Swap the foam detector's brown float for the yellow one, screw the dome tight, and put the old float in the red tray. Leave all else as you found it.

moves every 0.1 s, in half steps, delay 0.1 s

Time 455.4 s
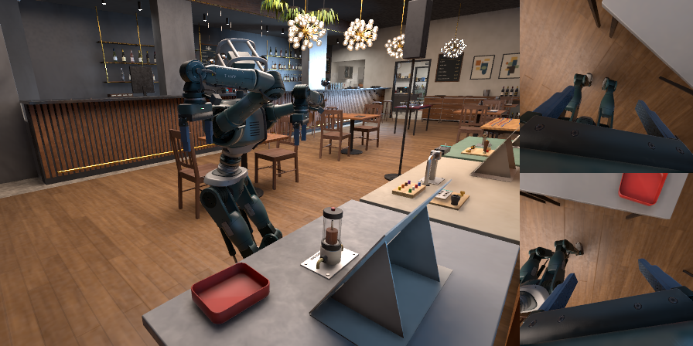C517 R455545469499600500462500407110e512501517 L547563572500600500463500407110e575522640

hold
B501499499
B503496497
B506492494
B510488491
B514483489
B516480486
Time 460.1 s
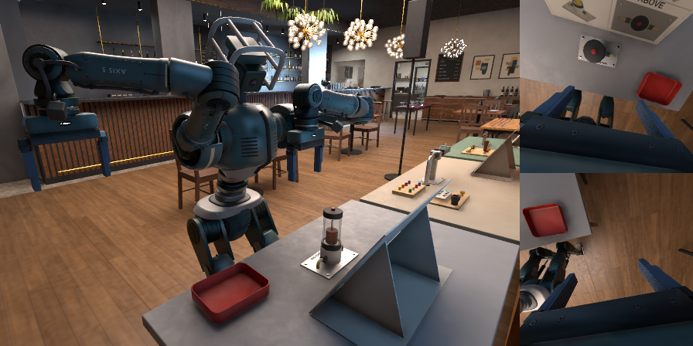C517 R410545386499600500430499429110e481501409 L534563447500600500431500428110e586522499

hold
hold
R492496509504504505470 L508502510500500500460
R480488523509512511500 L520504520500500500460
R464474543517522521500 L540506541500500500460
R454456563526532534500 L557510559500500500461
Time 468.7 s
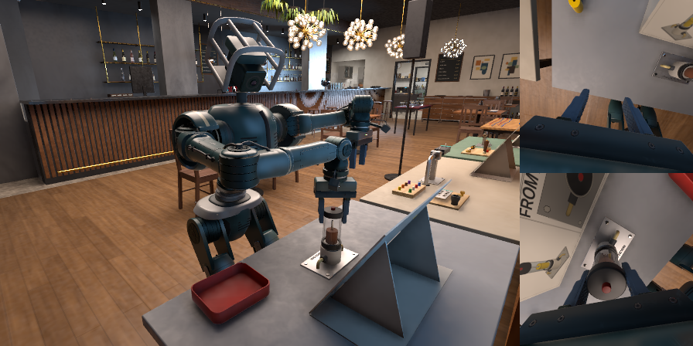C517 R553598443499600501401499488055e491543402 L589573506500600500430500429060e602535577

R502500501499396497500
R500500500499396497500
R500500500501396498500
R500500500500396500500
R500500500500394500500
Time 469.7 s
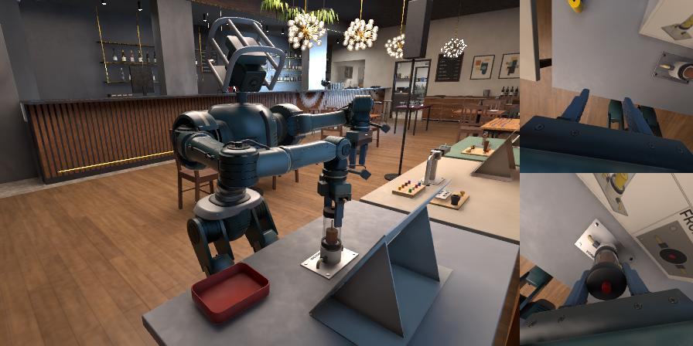C517 R554597444500600501528501404055e491542402 L589573506500600500430500429060e602535577

R500500500500492500500
R500500500500498500500
hold
R500500500500508500500
R500500500500546500500
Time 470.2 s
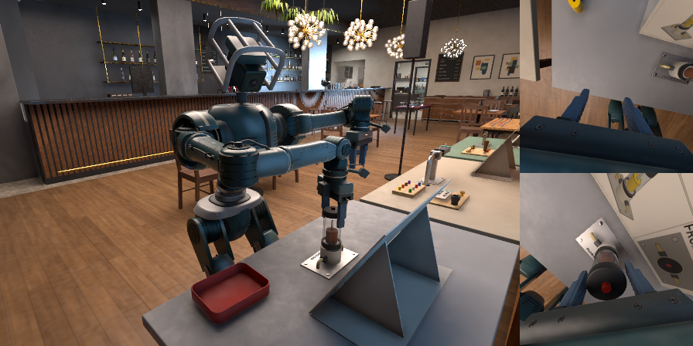C517 R554597444500600501533501406065e491542402 L589573506500600500430500429060e602535577

R500500500500586500500
R500500500500604500500
R500500500500608500500
R500500500501610498500
R500500500501608498500
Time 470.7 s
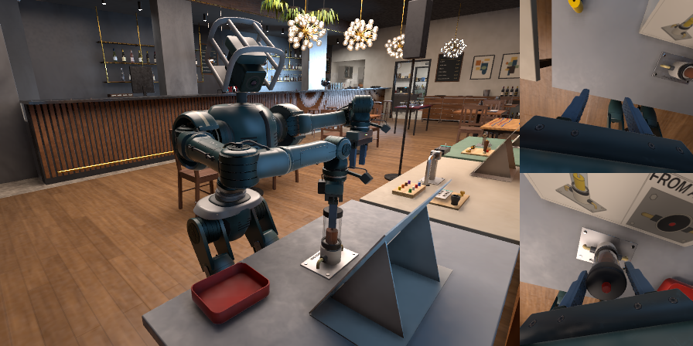C517 R554597444500600501453500412065e491543402 L589573506500600500430500429060e602535577

R500500500501610498500e500498500
R500500500500610500500
R500500500500610500500
R500500500503610499500
R500500500501608498500
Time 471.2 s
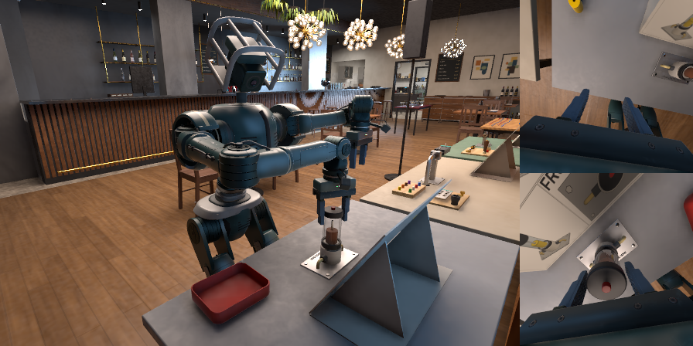C517 R554597444500600501400500493065e491543402 L589573506500600500430500429060e602535577

R500500500500608500500
R500500500500610500500
R501500498501610498500e498498499
R500500500501610498500
R500500500500608500500
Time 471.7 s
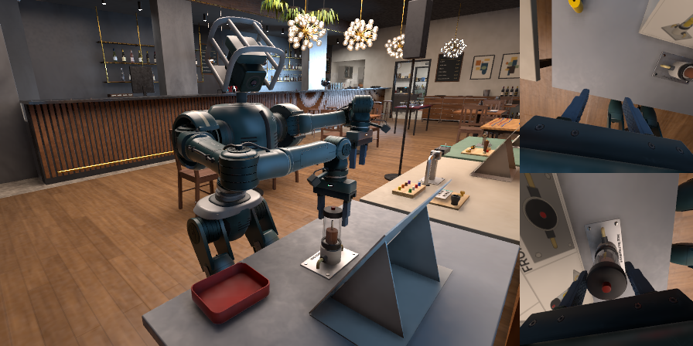C517 R554597443500600501442499581065e490543402 L589573506500600500430500429060e602534577

R500500500500608500500
R500500500500610500500
R500500500501610498500
R500500500501610498500
R500500500503608499500e500500500
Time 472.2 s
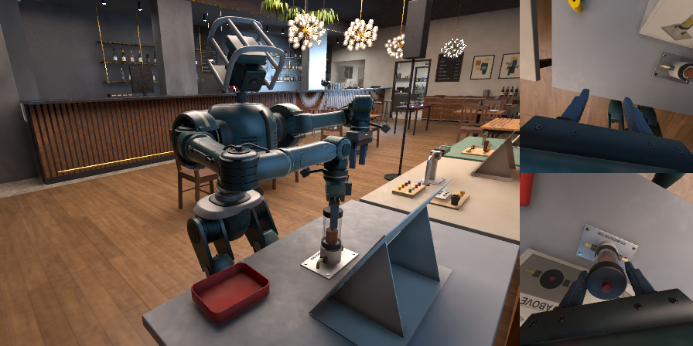C517 R554597443500600501539499592065e491545402 L589573506500600500430500429060e602535577

R500500500502608501500
R500500500500610500500
R500500500500610500500
R500500500500610500500
R500500500500608500500
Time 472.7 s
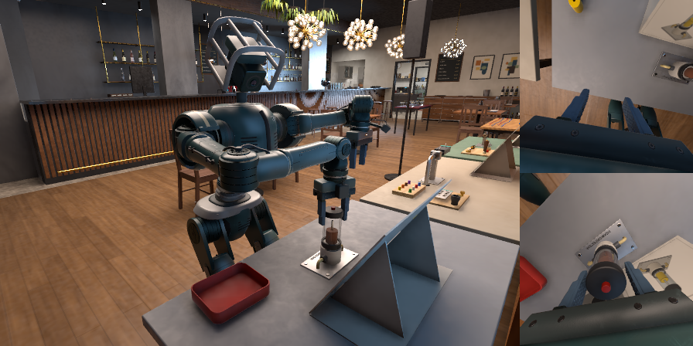C517 R554597443500600501599500516065e491545402 L589573506500600500430500429060e602535577

R500500500501610498500
R500500500501602498500
R500500500500564500500
hold
hold
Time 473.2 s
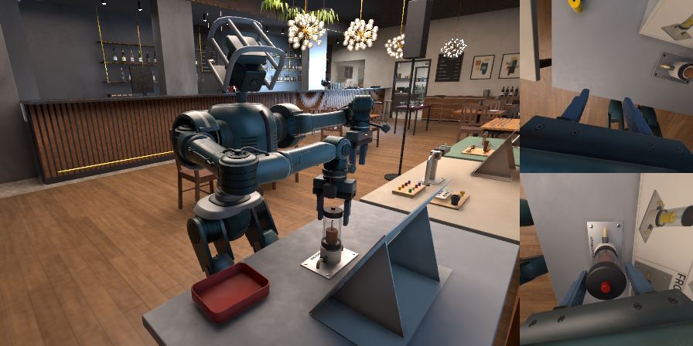C517 R554597443500600501581500441065e491546402 L589573506500600500430500429060e602535577

hold
hold
R499502502500500500481
hold
hold
hold
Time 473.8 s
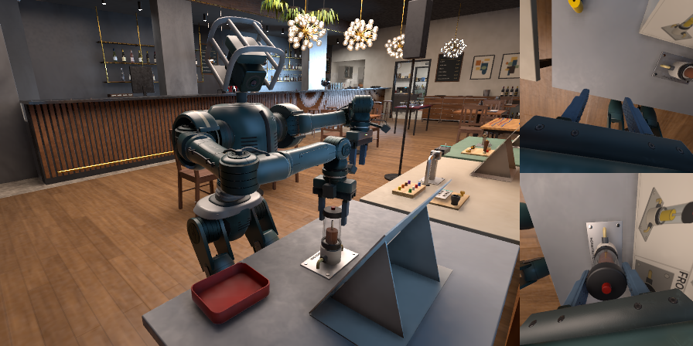C517 R554598444500600501581501441055e491546402 L589573506500600500430500429060e602535577

R500500500500492500500
R500500500500458500500
R500500500500420500500
R500500500500400500500
R500500500499396502500
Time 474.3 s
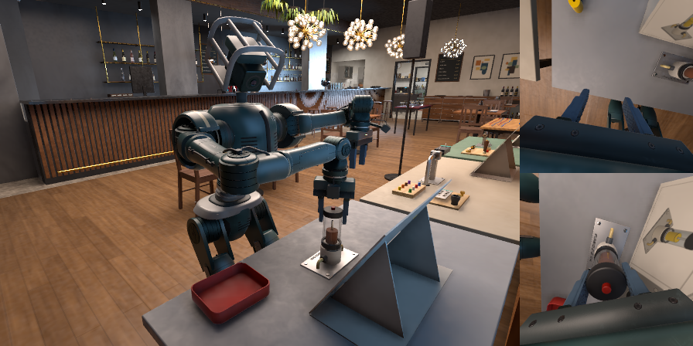C517 R554597444500600501599500487055e490546402 L589573506500600500430500429060e602535577

R500500500499394502500
R500500500499394502500
R500500500499396502500
R500500500497396501500
R500500500497396501500
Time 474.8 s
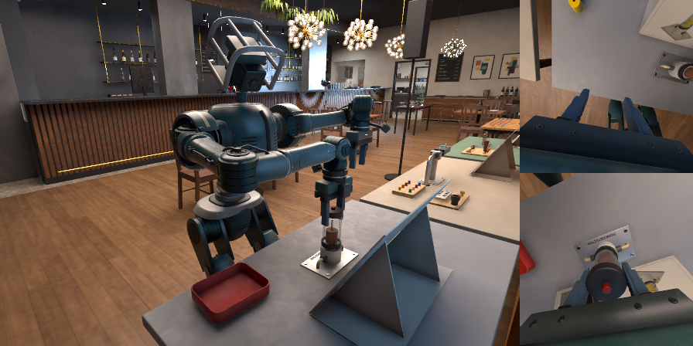C517 R553597444500600502567499574055e490545402 L589573506500600500430500429060e602535577

R500500500497396501500
R500500500497396501500
R500500500497394501500
R500500500497396501500
R500500500497396501500
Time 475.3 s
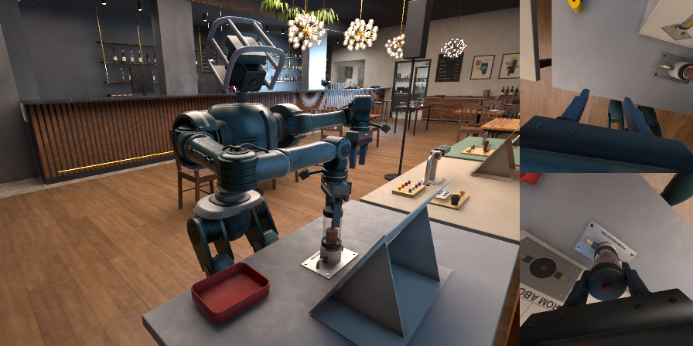C517 R553597444500600502476498597055e490544402 L589573506500600500430500429060e602535577

R500500500496396499500
R502500501496394499500
R502500501497396498500
R502500501497396498500
R502500501497396498500
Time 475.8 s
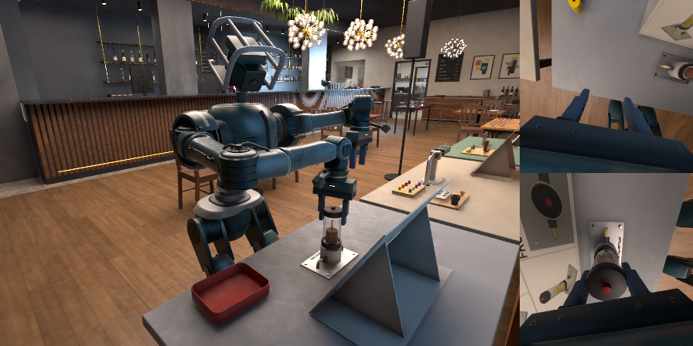C517 R553597443499600502407498536055e491543402 L589573506500600500430500429060e602535577

R502500501498394496500
R502500501499396497500
R501500503499396497500
R501500503499396497500
R501500503499394497500
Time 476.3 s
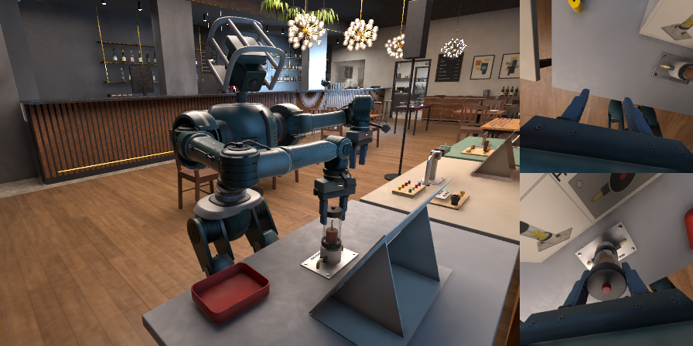C517 R553597443499600501417499444055e491542402 L589573506500600500430500429060e602535577

R499500502501394498500
R499500502501396498500
R499500502501394498500
R499500502500400500500
R499500502500416500500
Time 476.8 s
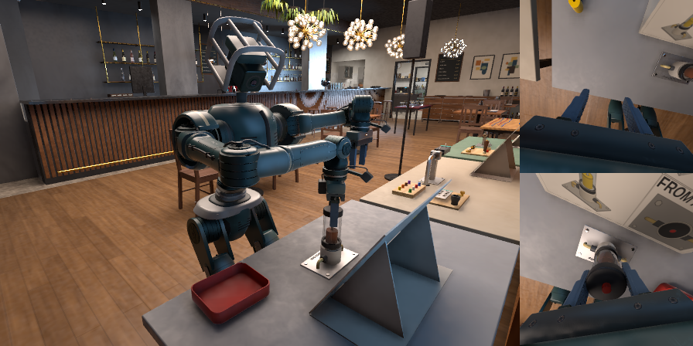C517 R554597444500600501499501400055e491542402 L589573506500600500430500429060e602535577

R499500502500436500500
R499500502500460500500
R497500501500478500510
R497500501500490500500
hold
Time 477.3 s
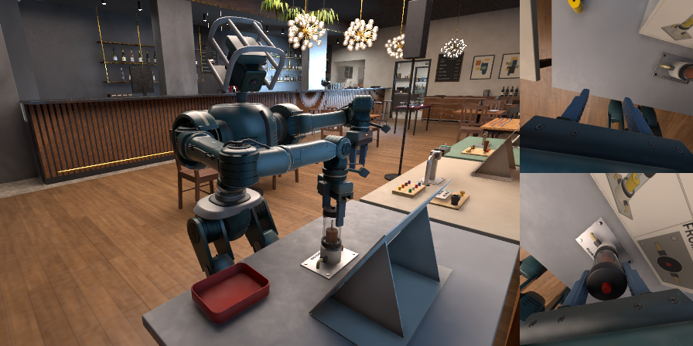C517 R553597444500600501534501406065e491542402 L589573506500600500430500429060e602535577

hold
R503500499500508500500
R501500498500546500500
R500500500501586498500
R500500500501606498500
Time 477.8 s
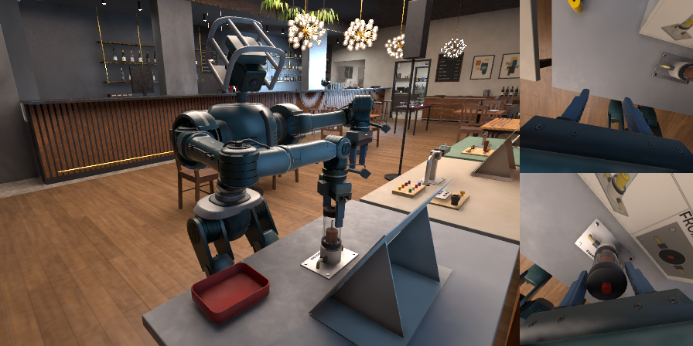C517 R553597444500600501502501400065e490542402 L589573506500600500430500429060e602535577

R500500500502608501500
R500500500502608501500
R500500500500610500500e500498500
R500500500500610500500
R500500500501610498500
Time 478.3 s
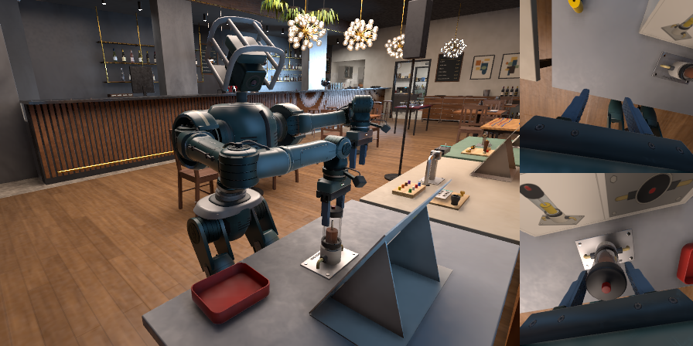C517 R553597444499600501416500445065e491542402 L589573506500600500430500429060e602534577

R500500500501610498500
R500500500500610500500
R500500500500610500500
R500500500500608500500e500498500
R500500500501608498500
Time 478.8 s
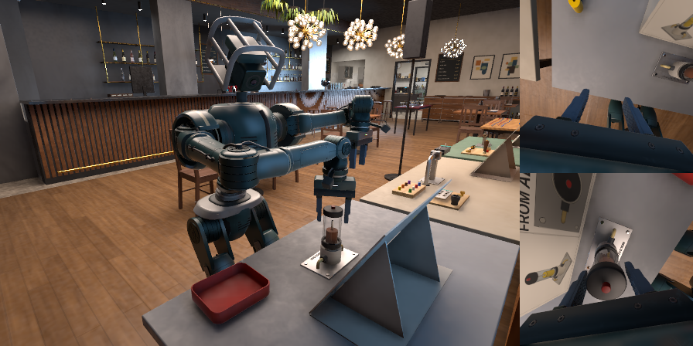C517 R553597444499600501409499542065e491543402 L589573506500600500430500429060e602534577

R500500500501610498500
R500500500500610500500
R500500500500608500500
R500500500500608500500e500498500
R500500500501610498500
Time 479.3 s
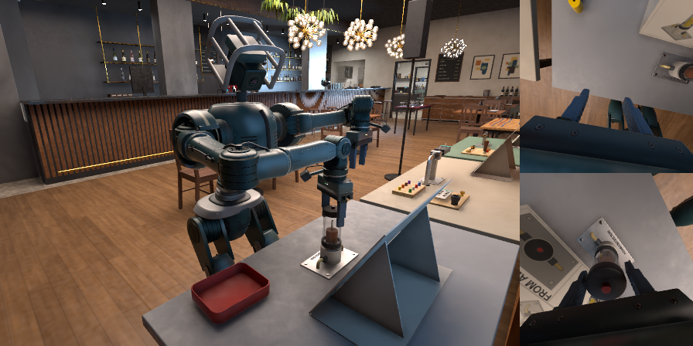C517 R553597444500600501488499599065e491543402 L589573506500600500430500429060e602534577

R500500500501610498500
R500500500502608501500
R500500500502610501500
R500500500500610500500
R500500500500610500500e501496498
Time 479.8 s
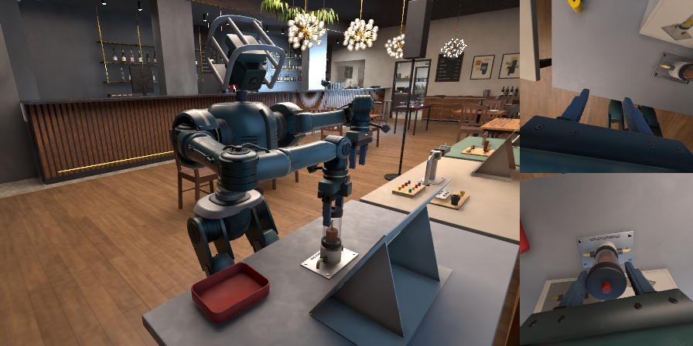C517 R553597444500600501578500562065e491544402 L589573506500600500430500429060e602534577

R500500500500610500500 Le500504500
R500498500500608500500
R500498500501608498500
R499502502501608498500
R500500500500602500500
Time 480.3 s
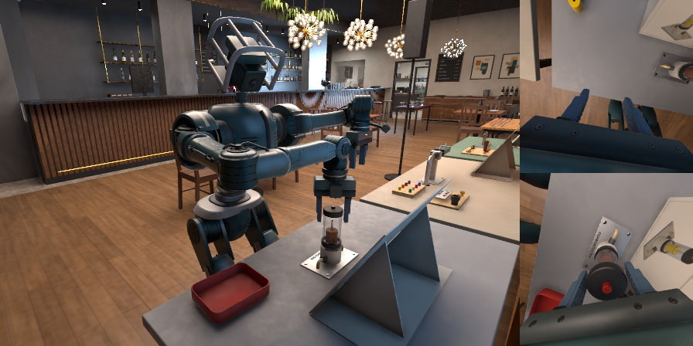C517 R553597444500600501594500466065e490544402 L589573506500600500430500429060e602534577

R500500500500564500500
R500500500500524500500
hold
hold
R500500500500500500481
hold
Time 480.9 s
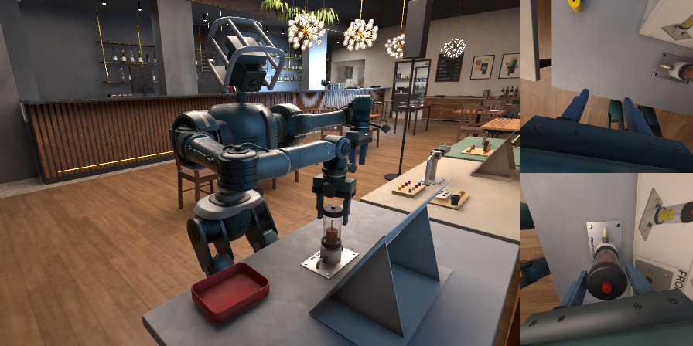C517 R553597444500600501581501441065e490544402 L589573506500600500430500429060e602534577

hold
hold
R500500500500492500500
R500500500500456500500
R500500500500418500500
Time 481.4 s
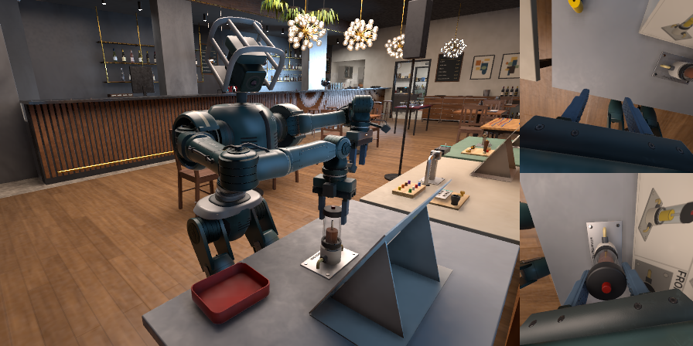C517 R554597444500600501584500446055e490544402 L589573506500600500430500429060e602534577

R500500500499400502500
R500500500499396502500
R500500500499396502500
R500500500499396502500
R500500500499396502500
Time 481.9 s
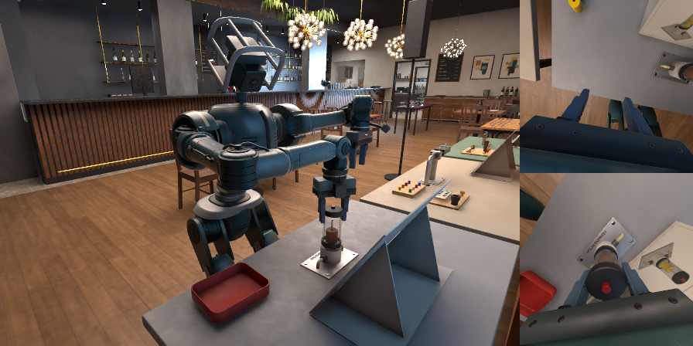C517 R554597444500600501594499534055e490543402 L589573506500600500430500429060e602534577

R500500500497394501500
R500500500497396501500
R500500500497396501500
R500500500497396501500
R500500500497396501500
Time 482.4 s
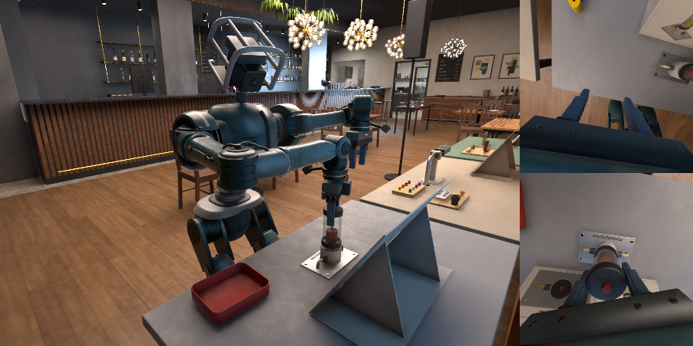C517 R553596444500600502524498597055e490543402 L589573506500600500430500429060e602534577

R500500500497396501500
R500500500496396499500
R500500500496394499500
R500500500496394499500
R500500500497396498500
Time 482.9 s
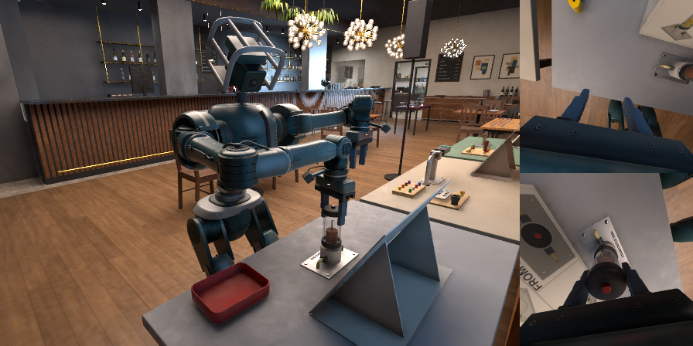C517 R553596444499600503434498575055e490543402 L589573506500600500430500429060e602534577

R500500500497394498500
R500500500497394498500
R500500500498396496500
R500500500498396496500
R500500500499396497500
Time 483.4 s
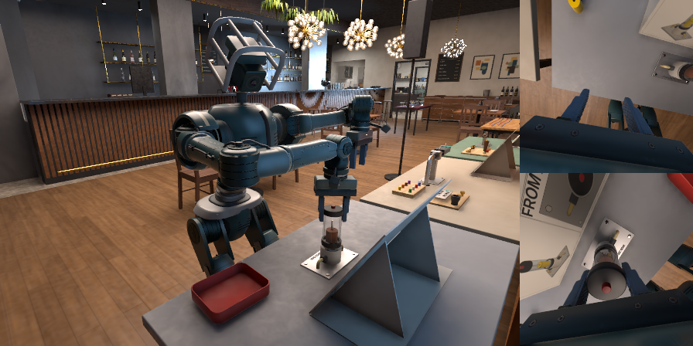C517 R553596444498600502401499488055e491542402 L589573506500600500430500429060e602534577

R500500500499394497500
R500500500499396497500
R500500500501396498500
R500500500501396498500
R499500502501394498500
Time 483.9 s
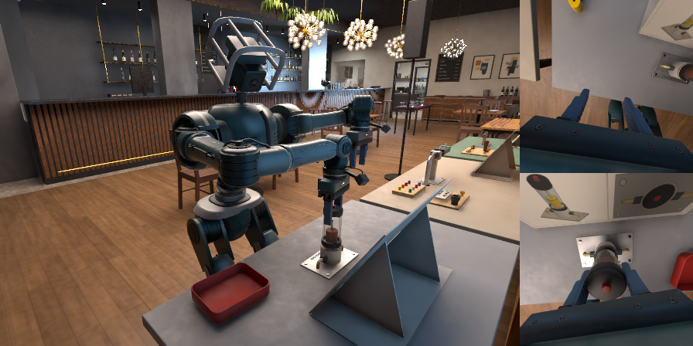C517 R553596443499600500454500411055e491541402 L589573506500600500430500429060e602534577

R499500502501398498500
R499500502500416500500
R499500502502436501500
R499500502502460501500
R499500502500478500510
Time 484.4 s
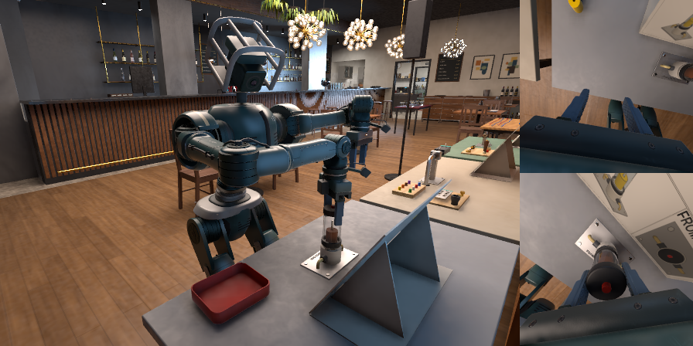C517 R554596444500600501529501404055e491541402 L589573506500600500430500429060e602534577

hold
R500500500502498501500
hold
R500500500500506500500
R500500500500540500500
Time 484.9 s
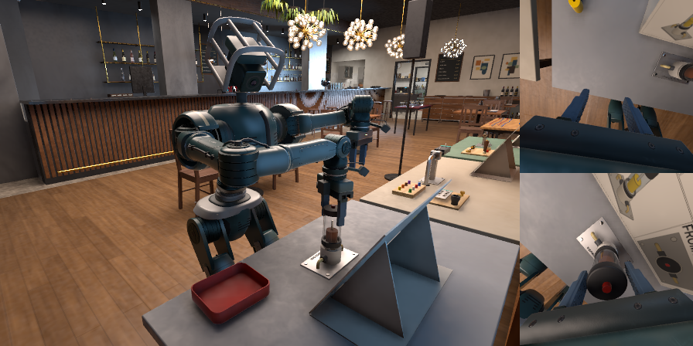C517 R553596444500600501534501406065e491541402 L589573506500600500430500429060e602534577

R500500500500576500500
R500500500500592500500
R500500500500594500500
R500500500501596498500
R500500500501596498500
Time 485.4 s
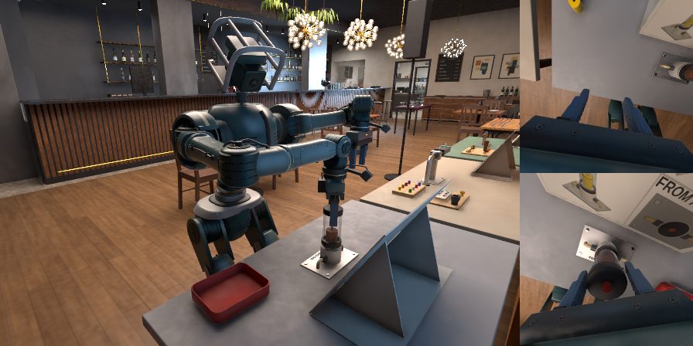C517 R553596444500600501464501407065e491542402 L589573506500600500430500429060e602534577

R500502500500594500500
R500502500500594500500
R500500500500596500500
R500498500501596498500e500496500
R500500500501594498500
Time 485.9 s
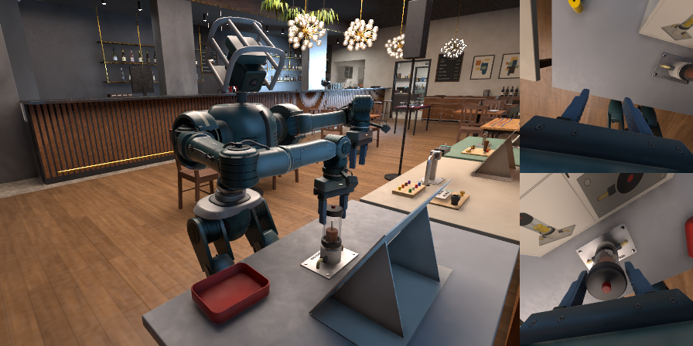C517 R553596444500600501405500469065e491542402 L589573506500600500430500429060e602534577

R500500500501588498500
R500500500502556501500
hold
R500500500500502500500
hold
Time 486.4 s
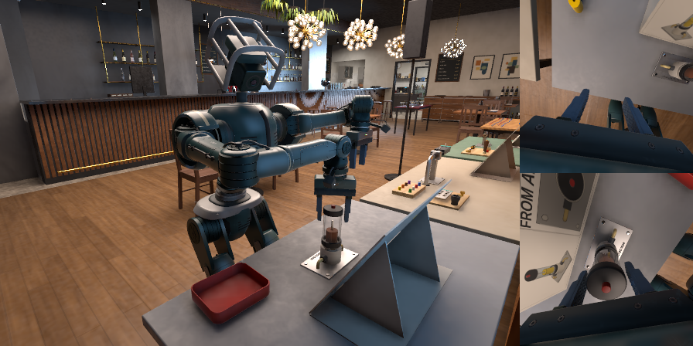C517 R553596444499600501402499520065e491542402 L589573506500600500430500429060e602534577

hold
hold
R501500498500500500481
hold
hold
hold
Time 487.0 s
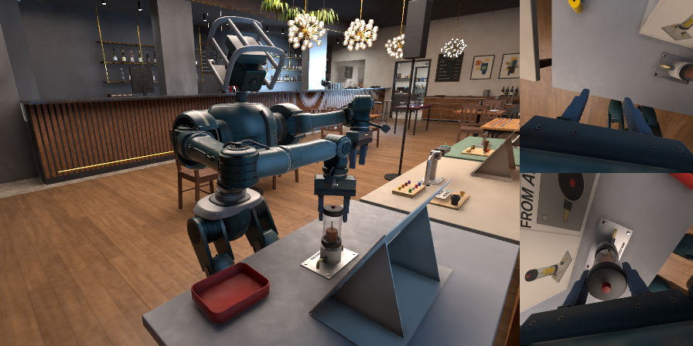C517 R553596444500600501402499520055e491542402 L589573506500600500430500429060e602534577

R500498500500494500500
R500498500500458500500
R500498500500418500500
R500498500500400500500
R501496498500398500500
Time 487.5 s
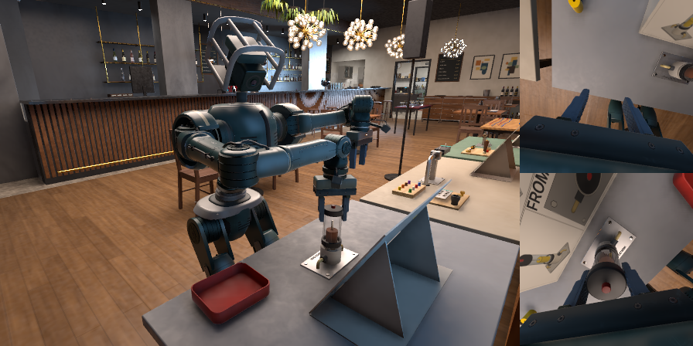C517 R553596444500600501402500480055e490542402 L589573506500600500430500429060e602534577

R501496498498396499500
R500496500498396499500
R500496500497396501500
R500494500499398502500
R501494498497396501500
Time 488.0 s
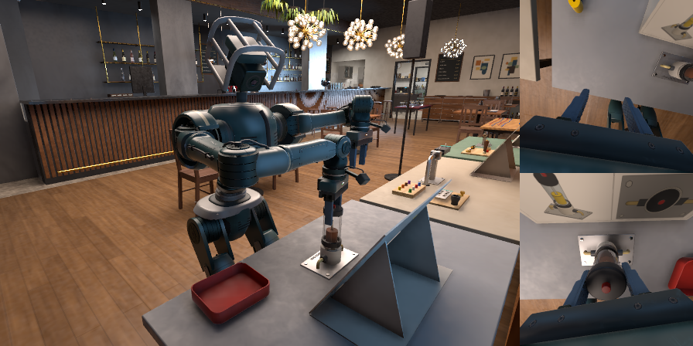C517 R554596444500600502460501409055e490542402 L589573506500600500430500429060e602534577

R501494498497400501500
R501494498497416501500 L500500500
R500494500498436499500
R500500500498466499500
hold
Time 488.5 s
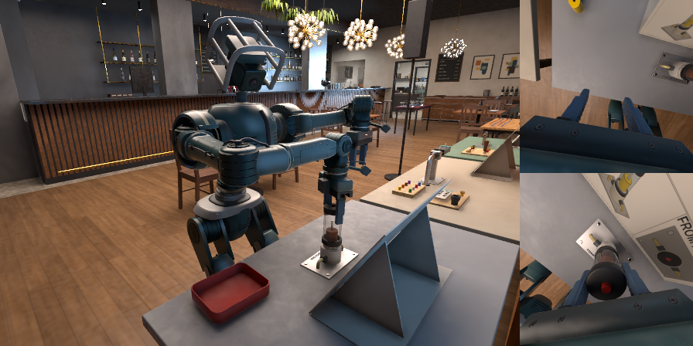C517 R554595444500600501533501406055e490541402 L589573506500600500430500429060e602534577

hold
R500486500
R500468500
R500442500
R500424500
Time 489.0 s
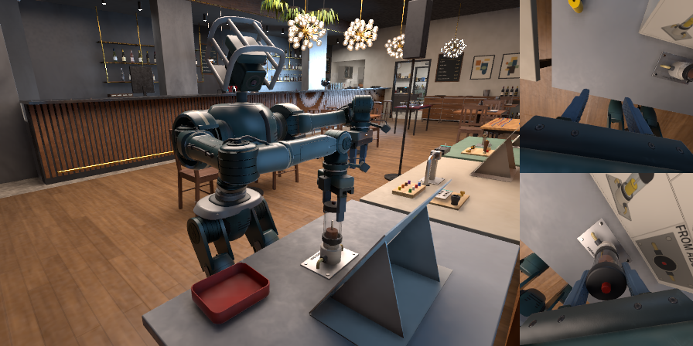C517 R554590443500600501534501406055e491538402 L589573506500600500430500429060e602534577

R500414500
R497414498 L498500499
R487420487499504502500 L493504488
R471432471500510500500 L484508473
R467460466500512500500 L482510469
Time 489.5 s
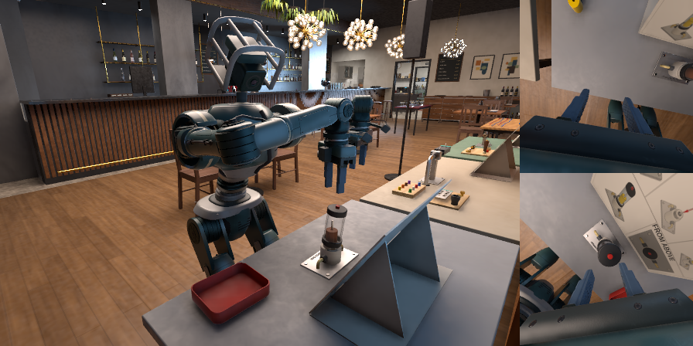C517 R552568442500600501533501405046e488527401 L588573504500600500430500429060e603534574

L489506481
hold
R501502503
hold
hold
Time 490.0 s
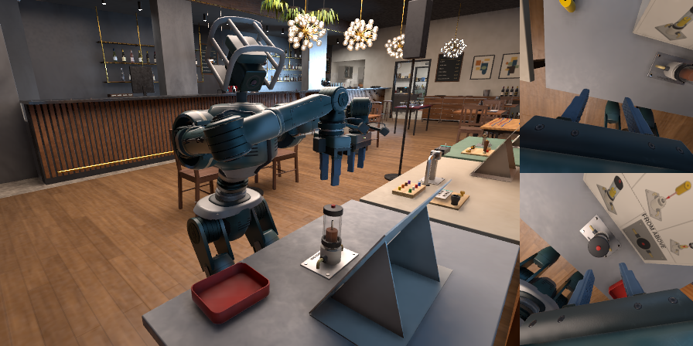C517 R548565438500600501529501404046e485527400 L586574501500600500430500429060e604534572

hold
hold
R504512505500500500530
R509526508500498500500
R514544514500496500500
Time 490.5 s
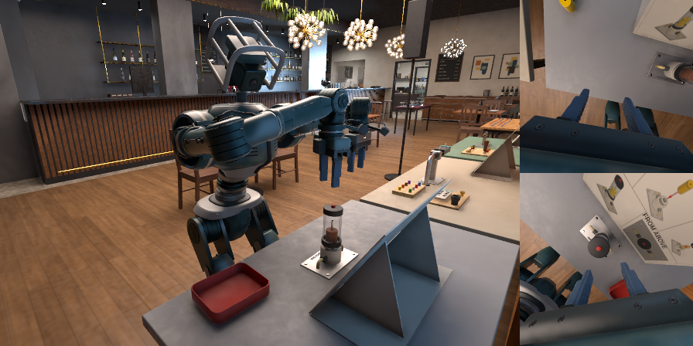C517 R549568439500600501529501404060e486528400 L586574501500600500430500429060e604534572

R519554518500496500500
R518560519500494500500
R518560517
R511560512501496498500
R506556506
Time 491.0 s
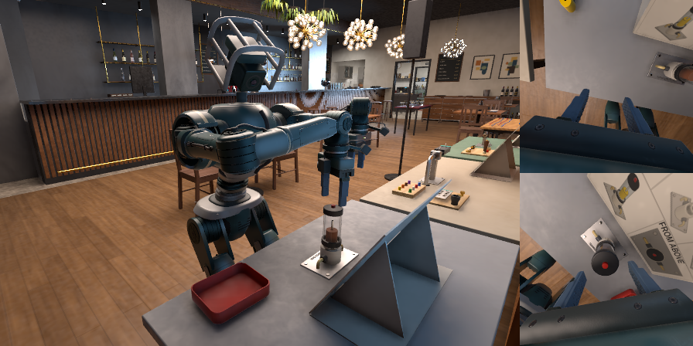C517 R553584443500600501533501406076e491536402 L586574501500600500430500429060e604534572

R502552501500498500500
R500550500500498500500
R502540501
R500526500500498500500
R500512500
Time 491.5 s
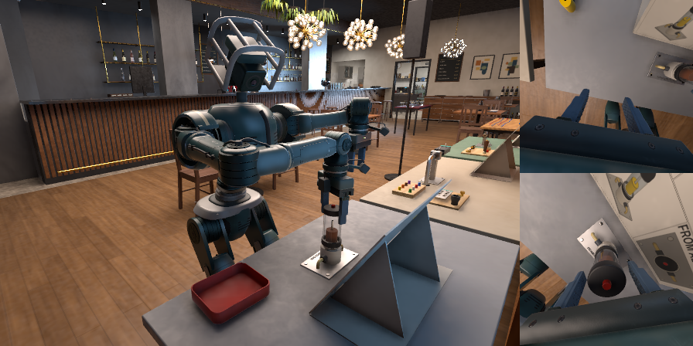C517 R554595444500600501535501406076e491542402 L586574501500600500430500429060e604534572

hold
hold
R500500500500500500470
hold
hold
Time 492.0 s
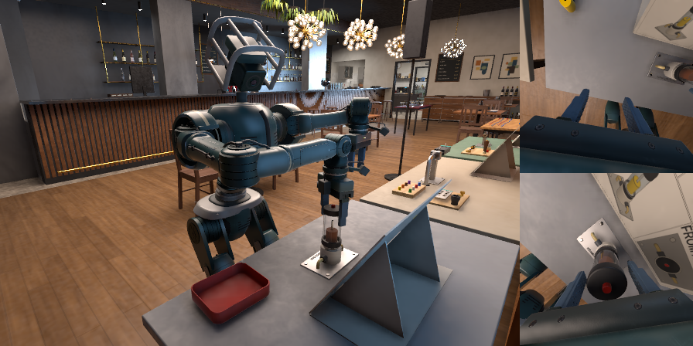C517 R554596444500600501535501406065e491542402 L586574501500600500430500429060e604534572

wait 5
R500496500
R500494500
R500490500
R500488500
R500486500
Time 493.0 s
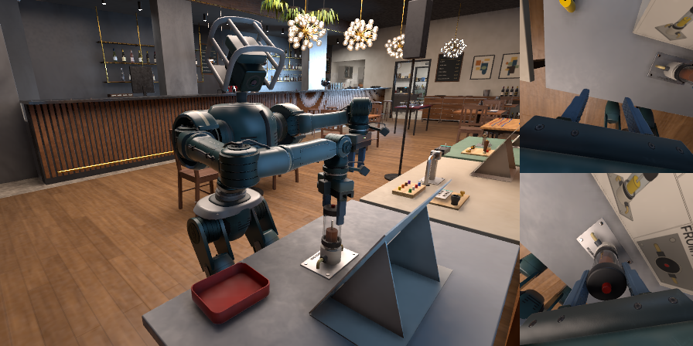C517 R554595444500600501535501406055e491542402 L587575501500600500430500429060e604534572

hold
hold
hold
hold
R500486500
R500468500
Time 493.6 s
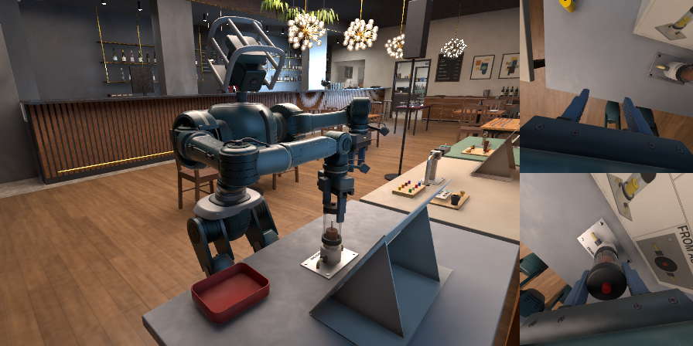C517 R554594444500600501535501406055e491541402 L586574501500600500430500429060e604534572

R500444500
R497424501
R500414500
R497414498500502500500 L498500499
R486420486500506500500 L493504488
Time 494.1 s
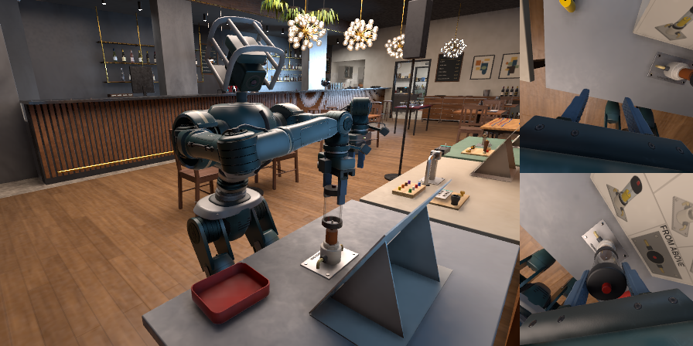C517 R554576443500600501535501406055e491531403 L586574501500600500430500429060e604534572

R470430468500512500500 L485508476
R445458445500518500500 L473514454
R426486427500526500500 L463522432
R416498416502530501500e401506458 L453526416
R416502416502530501500e393504465 L447528410
